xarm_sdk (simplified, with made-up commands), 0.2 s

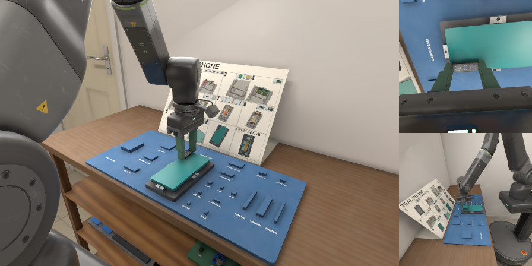R 532 78 53, 0 0 -100, -99 10 0, 45. Camera 44 -223 384, 80 43 -43, 48 -88 1
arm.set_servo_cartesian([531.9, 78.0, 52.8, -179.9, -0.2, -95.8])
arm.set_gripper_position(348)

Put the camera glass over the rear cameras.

arm.set_servo_cartesian([532.5, 77.3, 51.5, -179.9, -0.2, -95.8])
arm.set_gripper_position(305)
